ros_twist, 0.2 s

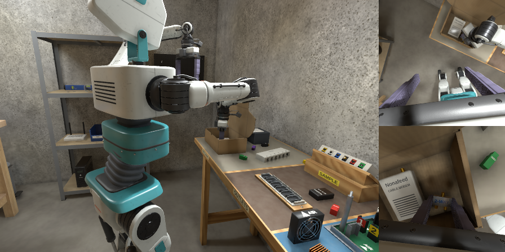R 535 -87 18, 0 0 -100, -85 -52 0, 49. L 430 95 389, 0 0 -100, 0 -100 0, 128. Base. Camera -342 -677 422, 69 67 -26, 70 -72 2

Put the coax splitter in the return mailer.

right_twist: {linear: {x: 0.000, y: 0.000, z: -0.002}, angular: {x: 0.00, y: 0.00, z: 0.00}}
right_gripper: {position: 0.059}
left_twist: {linear: {x: 0.000, y: 0.000, z: 0.000}, angular: {x: 0.00, y: 0.00, z: 0.00}}
left_gripper: {position: 0.128}
cmd_vel: {linear: {x: 0.000, y: 0.000}, angular: {z: 0.00}}
